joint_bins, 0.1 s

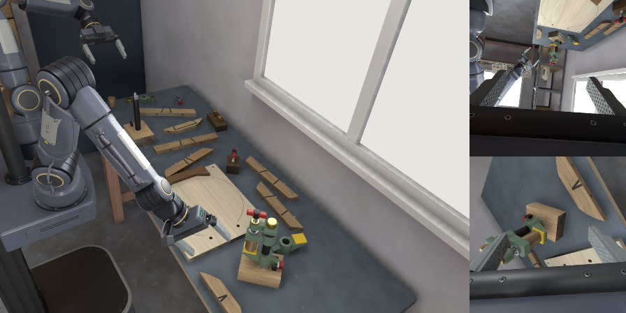R joints 32 9 -32 113 64 15 3, 324 -599 211, 51 -36 -78, -63 47 -62, 110. L joints 11 0 -2 104 39 85 75, 366 167 429, 5 -86 -51, 100 8 -4, 110. Torso joints 586. Base. Camera -51 -1126 1020, 50 61 -61, 81 -58 9

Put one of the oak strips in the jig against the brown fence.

124 136 130 131 123 108 120 255 128 128 128 128 128 128 128 255 128 128 128 128
